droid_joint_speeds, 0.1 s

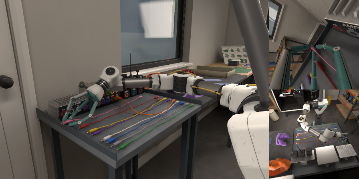R joints 114 21 -93 65 -39 53 -64, 755 184 31, 0 84 -55, 0 -55 -84, 19, tips 0 -19 200, 12 6 199, -13 7 199. Torso joints 101. Base. Camera 88 522 357, 64 -72 -26, -75 -66 0

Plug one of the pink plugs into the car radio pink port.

[0.01, 0.00, 0.00, 0.01, 0.00, -0.01, 0.01, 0.92, 0.000, 0.000, 0.000, 0.000, 0.000, 0.000, 0.000, 0.000, 0.000, 0.000, 0.000, 0.000, 0.00]
